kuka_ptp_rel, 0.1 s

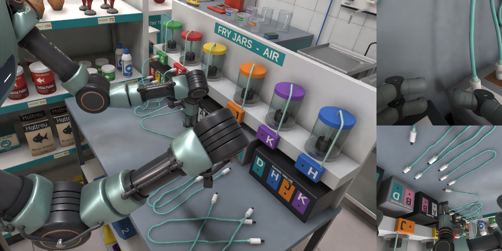R joints 32 -7 96 38 -113 -149, 556 -42 1070, 9 66 -74, -99 14 0, 126, tips 0 -75 146, 12 74 147, -12 74 147. L joints 33 1 68 -29 -100 -91, 584 357 898, -1 49 -87, -8 87 49, 23, tips 0 21 129, 12 -20 131, -12 -20 131. Torso joints 779. Base. Camera 410 -530 1516, 17 79 -59, 99 -15 7

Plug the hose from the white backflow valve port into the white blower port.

L: PTP_REL {A1 -0.50, A2 0.08, A3 1.27, A4 3.20, A5 -0.05, A6 -1.19}
L: GRIP(23.4)
